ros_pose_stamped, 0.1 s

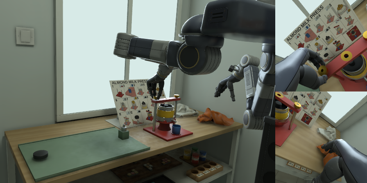R 415 -347 222, 0 0 -100, 100 1 0, 96, tips 15 -12 123, 21 106 124, 4 106 125, -13 107 122, -28 104 102. L 571 10 213, 0 -1 -100, -100 -5 0, 21, tips 14 -30 124, 24 -67 125, 6 -65 125, -10 -43 56, -22 -41 51. Base. Camera -409 696 452, 85 -49 -18, -49 -87 6
right_pose: {position: {x: 0.4153, y: -0.3474, z: 0.2220}, orientation: {x: -0.704, y: -0.710, z: 0.000, w: 0.002}}
right_gripper: {position: 0.0960}
right_thumb: {thumb_x: 0.0149, thumb_y: -0.0120, thumb_z: 0.1231}
right_index: {index_x: 0.0211, index_y: 0.1056, index_z: 0.1242}
right_middle: {middle_x: 0.0039, middle_y: 0.1063, middle_z: 0.1253}
right_ring: {ring_x: -0.0125, ring_y: 0.1067, ring_z: 0.1216}
right_little: {little_x: -0.0282, little_y: 0.1044, little_z: 0.1022}
left_pose: {position: {x: 0.5709, y: 0.0103, z: 0.2130}, orientation: {x: 0.723, y: -0.691, z: 0.006, w: 0.004}}
left_gripper: {position: 0.0212}
left_thumb: {thumb_x: 0.0144, thumb_y: -0.0298, thumb_z: 0.1240}
left_index: {index_x: 0.0238, index_y: -0.0674, index_z: 0.1248}
left_middle: {middle_x: 0.0057, middle_y: -0.0646, middle_z: 0.1246}
left_ring: {ring_x: -0.0098, ring_y: -0.0432, ring_z: 0.0555}
left_little: {little_x: -0.0217, little_y: -0.0415, little_z: 0.0510}
base: {forward: 0.0000, left: 0.0000, turn_left: 0.000}

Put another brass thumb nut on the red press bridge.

right_pose: {position: {x: 0.4153, y: -0.3476, z: 0.2222}, orientation: {x: -0.704, y: -0.710, z: 0.000, w: 0.002}}
left_pose: {position: {x: 0.5715, y: 0.0108, z: 0.2130}, orientation: {x: 0.567, y: -0.824, z: 0.009, w: 0.009}}
left_gripper: {position: 0.0063}
left_thumb: {thumb_x: 0.0154, thumb_y: -0.0387, thumb_z: 0.1220}
left_index: {index_x: 0.0238, index_y: -0.0653, index_z: 0.1247}
left_middle: {middle_x: 0.0057, middle_y: -0.0590, middle_z: 0.1226}
left_ring: {ring_x: -0.0099, ring_y: -0.0434, ring_z: 0.0551}
left_little: {little_x: -0.0210, little_y: -0.0406, little_z: 0.0518}
base: {forward: 0.0000, left: -0.0001, turn_left: 0.000}
